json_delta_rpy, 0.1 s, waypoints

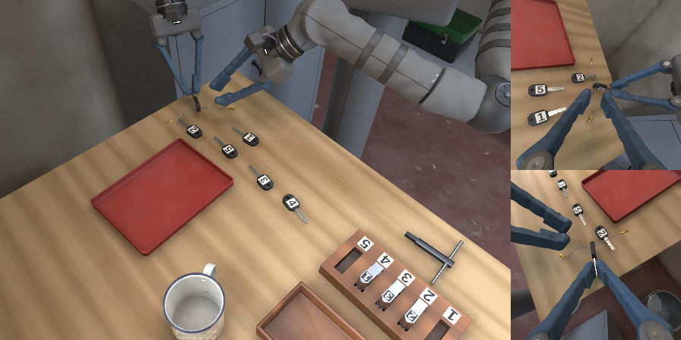R 390 -342 941, 44 37 -82, 64 -77 0, 1. L 411 -263 974, 25 -69 -68, -75 -58 31, 20. Camera 1046 7 1586, -59 -18 -78, -32 95 3

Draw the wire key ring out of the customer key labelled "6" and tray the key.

{"right": {"position": {"x": 0.3, "y": 0.3, "z": -0.4}, "rotation": {"roll": 0.0, "pitch": 0.0, "yaw": 0.6}, "grip": 0.00}, "left": {"position": {"x": -0.3, "y": -0.9, "z": -2.0}, "grip": 0.14}}
